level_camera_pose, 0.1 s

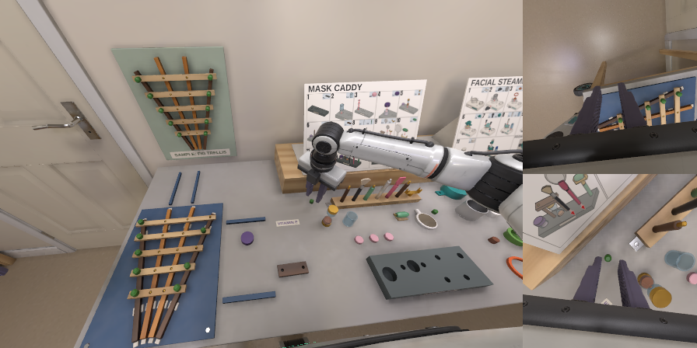R 187 489 383, 11 99 11, 69 0 -72, 30. L -484 347 78, 0 100 0, -4 0 100, 30. Base. Head -7 45. Camera 543, 0 71 71, 100 0 0
R547622346511599511569500428030 L379587270500600500496500600030 B500500500 E500500

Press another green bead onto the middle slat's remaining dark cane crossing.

R547622346511599511569501428030
